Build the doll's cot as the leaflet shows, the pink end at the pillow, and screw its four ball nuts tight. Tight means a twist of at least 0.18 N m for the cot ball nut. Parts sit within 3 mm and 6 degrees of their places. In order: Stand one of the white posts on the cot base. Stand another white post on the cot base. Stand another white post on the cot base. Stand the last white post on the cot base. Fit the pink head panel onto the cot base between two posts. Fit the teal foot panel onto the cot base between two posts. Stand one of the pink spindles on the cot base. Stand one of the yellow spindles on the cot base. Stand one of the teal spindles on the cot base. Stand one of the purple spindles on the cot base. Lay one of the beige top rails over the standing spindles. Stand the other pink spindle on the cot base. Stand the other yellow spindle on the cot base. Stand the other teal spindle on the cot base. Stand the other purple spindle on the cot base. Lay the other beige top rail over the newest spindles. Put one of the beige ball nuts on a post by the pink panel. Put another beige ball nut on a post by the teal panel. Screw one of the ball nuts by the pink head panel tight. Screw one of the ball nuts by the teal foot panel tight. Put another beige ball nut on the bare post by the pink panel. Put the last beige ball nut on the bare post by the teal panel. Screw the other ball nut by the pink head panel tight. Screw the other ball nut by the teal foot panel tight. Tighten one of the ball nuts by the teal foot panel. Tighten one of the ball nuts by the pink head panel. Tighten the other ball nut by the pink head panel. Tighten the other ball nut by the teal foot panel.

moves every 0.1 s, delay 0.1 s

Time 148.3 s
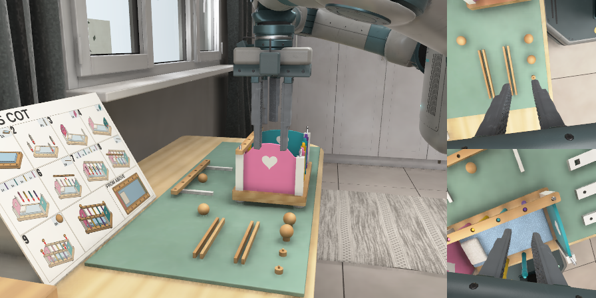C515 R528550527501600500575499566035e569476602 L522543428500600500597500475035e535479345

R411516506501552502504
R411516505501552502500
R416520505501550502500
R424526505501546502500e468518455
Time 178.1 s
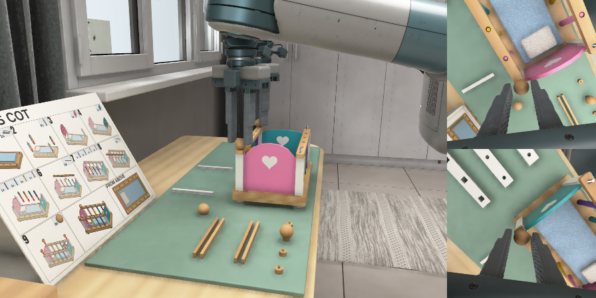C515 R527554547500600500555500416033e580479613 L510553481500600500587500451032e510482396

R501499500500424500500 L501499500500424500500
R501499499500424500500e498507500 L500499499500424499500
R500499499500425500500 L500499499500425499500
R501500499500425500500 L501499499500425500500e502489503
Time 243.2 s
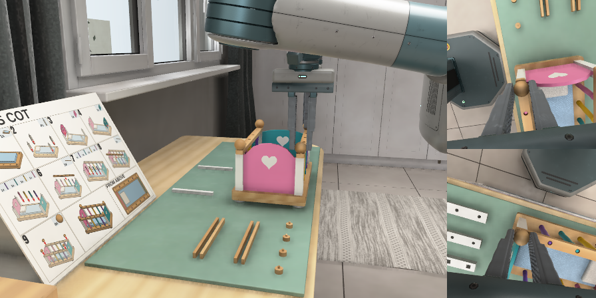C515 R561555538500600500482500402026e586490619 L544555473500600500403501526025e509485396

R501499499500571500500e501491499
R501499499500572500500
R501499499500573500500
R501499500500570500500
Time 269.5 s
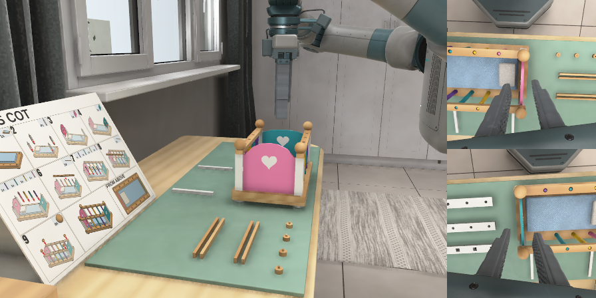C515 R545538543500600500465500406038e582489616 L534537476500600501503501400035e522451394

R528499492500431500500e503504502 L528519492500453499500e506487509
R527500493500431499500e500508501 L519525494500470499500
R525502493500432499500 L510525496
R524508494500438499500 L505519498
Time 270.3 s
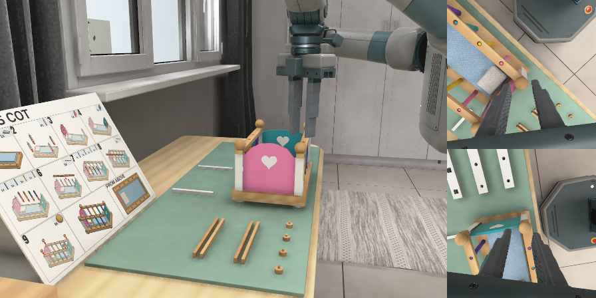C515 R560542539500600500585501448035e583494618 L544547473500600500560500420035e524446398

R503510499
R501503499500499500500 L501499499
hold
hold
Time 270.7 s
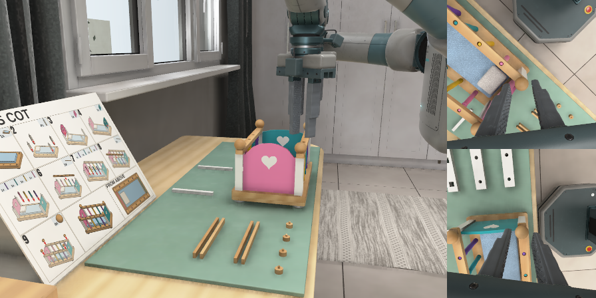C515 R561547539500600500589500454035e583497618 L545547473500600500560500420035e523447398

hold
hold
R501500499
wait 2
R500508498 L500507499
R500516497 L499515498
R500522497 L499521498
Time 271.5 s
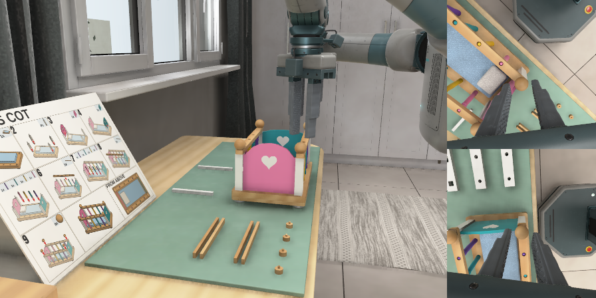C515 R561548538500600500589500454035e583498618 L544548473500600500560500420035e523447398

R500523498 L499522499
R501516499 L500516499
hold
R501503499 L501503499
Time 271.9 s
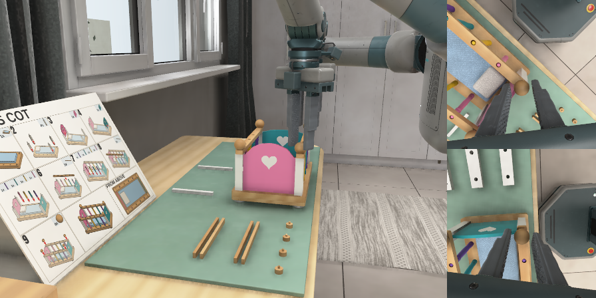C515 R561555538500600500589500454035e583502618 L544554473500600500560500420035e521451399

hold
hold
R501499499500500500465 L501499499500500500465
hold
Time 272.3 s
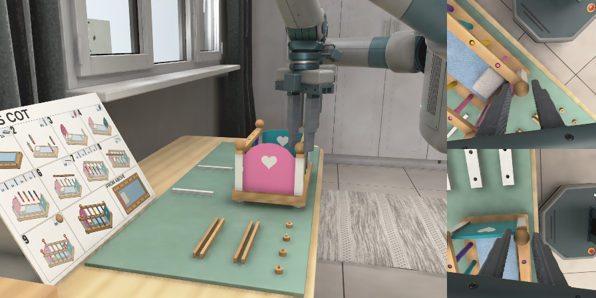C515 R561555538500600500589500454033e583503618 L544555473500600500560500420035e520451400

L501499499
hold
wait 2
R501499500500524500500e501495501
R500499500500547500500
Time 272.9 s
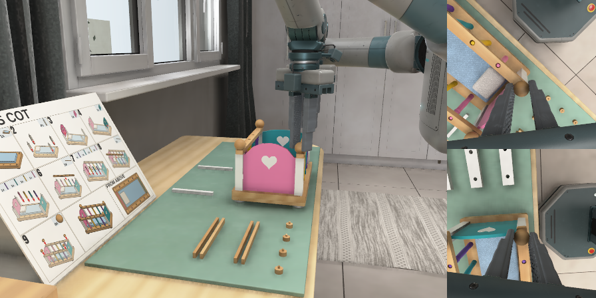C515 R561555538500600500589500453025e583503618 L544555473500600500560500420025e520451400

R500499500500566500500
R500499500500574500500
R500499500500577500500e503490502
R500499500500577500500
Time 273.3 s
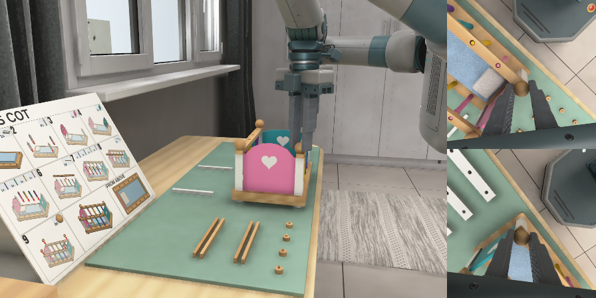C515 R561555538500600500539500408026e583501618 L544555473500600500560500420025e520452399

R501499501500578500500
R501499501501578500500
R501499501501578500500
R501499501501578500500e502491501
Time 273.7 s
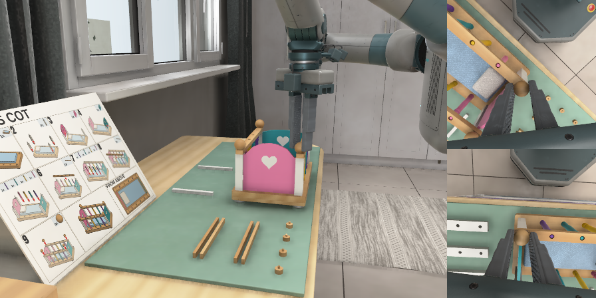C515 R561555538500600499457500410026e585498619 L544555473500600500560500420025e520451400

R502499500501578500500
R502499500500574500500 L501499499500503500500
R502499500500554500500 L501499499500522500500e498504500
R501499499500531500500 L501499499500543500500
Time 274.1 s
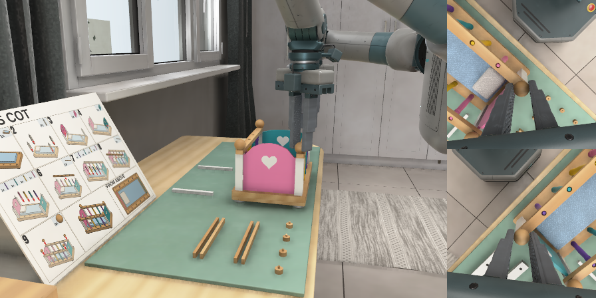C515 R561555539500600500404500471026e585496619 L544555473500600500559500419025e520452399

R501499499 L501499500500560500500
L500499499500568500500e492518496
L500500499500571500500
L501500499501572500500e493518495
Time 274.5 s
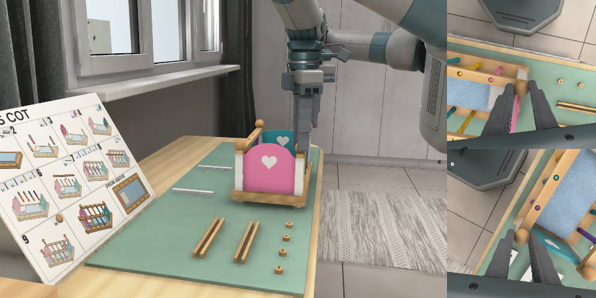C515 R561555539500600500401500488026e585495619 L544555473500600500500500400026e519455399

L501500499501572500500
L501500499501573500500e494517497
L501500499500573501500
L501500499500573501500
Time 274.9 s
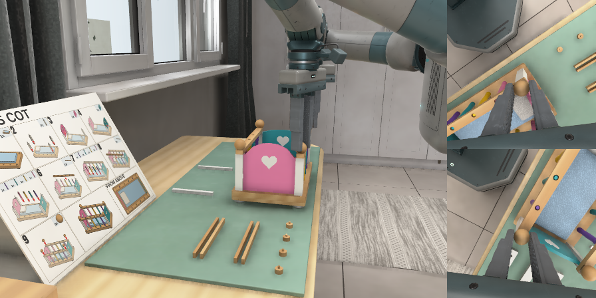C515 R561555539500600500401500488026e585495619 L544555473501600500429501430026e516461397

L501500499500573500500e494517499
L501500499500569500500
L501499499500550500500
L500499499500529500500
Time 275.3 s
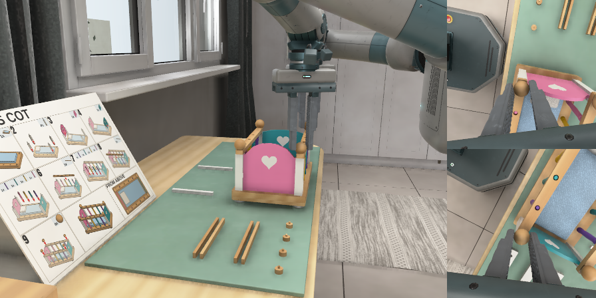C515 R561555539500600500401500488026e585495619 L544555473500600500400500500026e515465397

hold
hold
hold
hold
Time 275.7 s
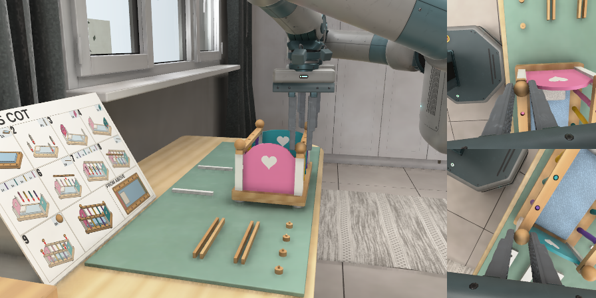C515 R561555539500600500401500489026e585495619 L544555473500600500401500516025e514467396

R501499499500501500514 L501499500500501500515
R501499499500500500505 L501499500500501500506
hold
L501500499
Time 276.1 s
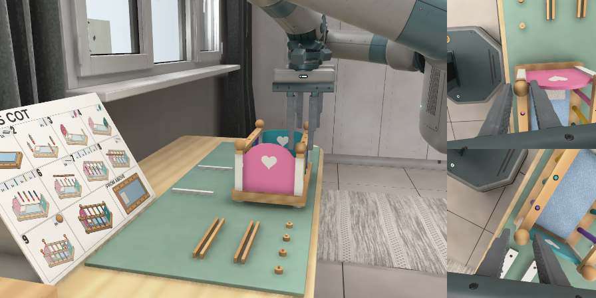C515 R561555539500600500401500489040e585495619 L544555473500600499401501517031e514467396

hold
hold
R501497499 L501498499
R501489499 L501490499
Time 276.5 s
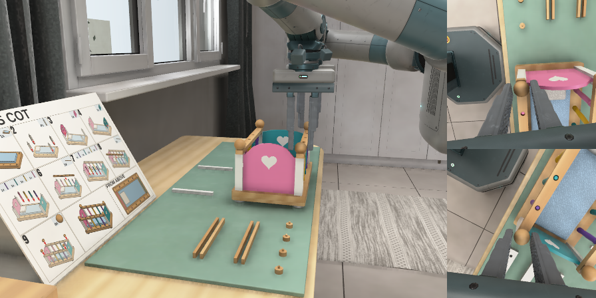C515 R561555539500600500401500489031e585495619 L544555473500600499401501517031e514467396

R501478500 L501478499
R503459501 L502459497e511476489
R507446505500497500500 L504446492501497500500e517468482
R520447516500481500500 L509447476500481500500e523465468
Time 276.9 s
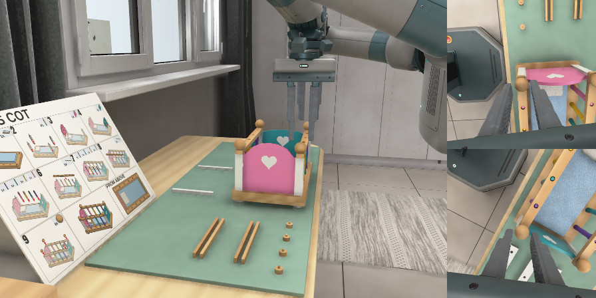C515 R562547539500600500401500489031e586491619 L544547472500600500401501517031e515464395

R533457527500463500500 L515457459500462500500e528468453
R544470537500449500500 L520470445500449500500e534473441
R549479541501444500500 L522479440500444500500e536480436
R543486536501452500500 L519487447499452500500e532487445
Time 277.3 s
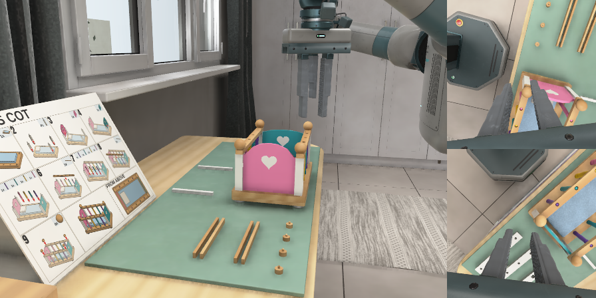C515 R571534548500600499412499452031e596485624 L548534460500600501403500477031e524453382

R532491527501464499500 L514492460499464499500e524493460
R519496516501479499500 L508496476499479499500
hold
hold
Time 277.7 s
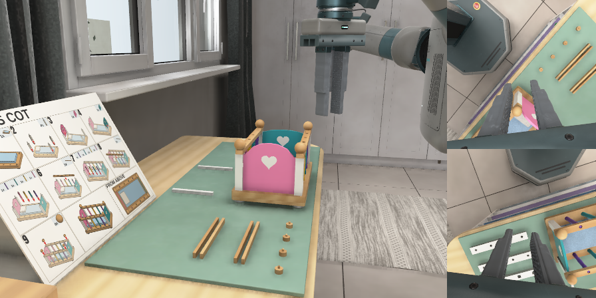C515 R581531556500600500437500422031e611487631 L553531448500600501418501442031e533449367

L502499498
L502499499
hold
hold
